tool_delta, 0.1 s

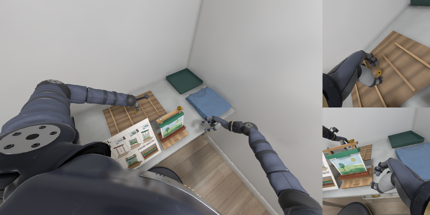R 283 643 297, -74 65 -18, -23 0 97, 25, tips 16 27 124, 23 68 126, 7 67 125, -10 40 66, -22 39 60. L -190 685 488, 6 100 -2, 33 -4 -94, 39, tips 15 -20 124, 23 -74 125, 6 -74 125, -10 -40 66, -21 -39 59. Base. Head 22 55. Camera 1587, 0 82 57, 100 0 0

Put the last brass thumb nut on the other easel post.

R500500500500500500499t500500500i500500500m500500500r500500500l500500500 L473481531504497485500t500500500m500500500r500500500l500500500 B500500500 E499500
